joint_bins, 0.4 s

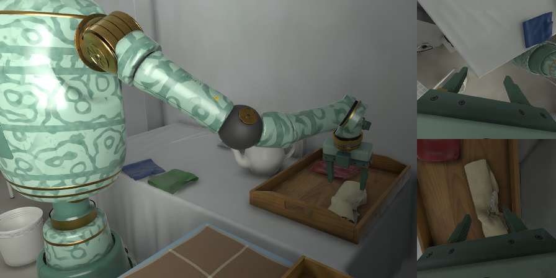R joints 34 48 -5 59 80 -94 1, 505 -576 90, 27 4 -96, 13 -99 -1, 71. L joints -11 123 1 122 129 -68 6, 370 391 284, 1 0 -100, -71 -71 0, 81. Torso joints 346. Base. Camera -332 -884 495, 68 66 -31, 69 -72 -5

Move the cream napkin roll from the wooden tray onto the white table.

132 123 124 113 122 134 112 181 128 128 128 128 128 128 128 189 128 128 128 128
